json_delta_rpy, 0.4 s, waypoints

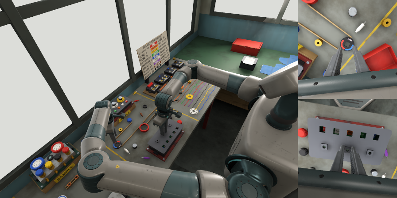R 485 -1 85, 0 0 -100, 1 100 0, 18. L 707 193 83, 0 0 -100, -70 71 0, 32. Camera 166 483 907, 47 -56 -69, -81 -59 -7

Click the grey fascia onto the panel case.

{"right": {"position": {"x": 1.1, "y": 0.5, "z": -15.3}, "rotation": {"roll": -0.2, "pitch": 0.5, "yaw": 0.0}, "grip": 0.00}, "left": {"position": {"x": 0.0, "y": -0.1, "z": 0.1}}}
